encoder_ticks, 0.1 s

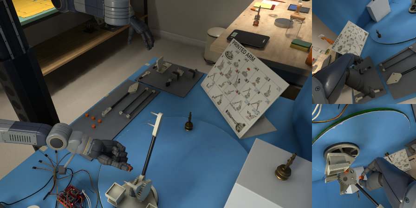R joints 60 43 -96 83 -148 18 65, 627 -175 141, 100 -4 -3, 0 71 -71, 3, tips 15 34 125, 16 59 126, 7 45 63, -10 42 56, -22 42 51. L joints -4 91 100 127 -53 -102 -122, 317 393 252, 0 0 -100, -100 0 0, 96, tips 15 12 123, 21 -106 124, 4 -106 125, -13 -107 122, -28 -104 102. Torso joints 624. Base. Camera 947 -541 816, -38 66 -65, 87 49 -1
2726,2534,954,2990,362,2249,2785,3,15,34,125,16,59,126,7,45,63,-10,42,56,-22,42,51,2001,3081,3186,3490,1443,889,660,96,15,12,123,21,-106,124,4,-106,125,-13,-107,122,-28,-104,102,624,0,0,2048

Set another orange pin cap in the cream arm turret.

2694,2530,988,2948,385,2217,2752,1,16,47,121,17,46,121,7,45,63,-11,43,56,-22,42,51,2001,3081,3185,3490,1442,888,659,96,15,12,123,21,-106,124,4,-106,125,-13,-107,122,-28,-104,102,623,0,0,2048
